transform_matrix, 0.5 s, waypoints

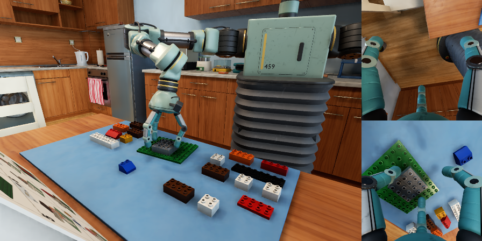R 444 -342 807, 22 -8 -97, 24 -96 13, 84, tips 0 -51 146, 43 25 147, -43 25 147. L 497 301 1010, 0 0 -100, 0 -100 0, 142, tips 0 82 147, 71 -41 147, -71 -41 147. Base. Camera 945 -98 1050, -90 -32 -31, -34 94 0
right matrix: 0.944 0.243 0.221 0.444 0.265 -0.961 -0.076 -0.342 0.194 0.130 -0.972 0.807; gripper: 0.084; thumb: 0.000 -0.051 0.146; index: 0.043 0.025 0.147; middle: -0.043 0.025 0.147
left matrix: 1.000 0.000 -0.003 0.497 0.000 -1.000 0.000 0.301 -0.003 0.000 -1.000 1.010; gripper: 0.142; thumb: 0.000 0.082 0.147; index: 0.071 -0.041 0.147; middle: -0.071 -0.041 0.147
base: 0.000 0.000 0.000

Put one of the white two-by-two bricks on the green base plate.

right matrix: 0.804 0.577 0.141 0.381 0.588 -0.807 -0.053 -0.387 0.083 0.126 -0.989 0.826; gripper: 0.059; thumb: 0.000 -0.039 0.147; index: 0.034 0.020 0.147; middle: -0.034 0.020 0.147
left matrix: 1.000 0.000 -0.001 0.496 0.000 -1.000 0.000 0.301 -0.001 0.000 -1.000 1.010
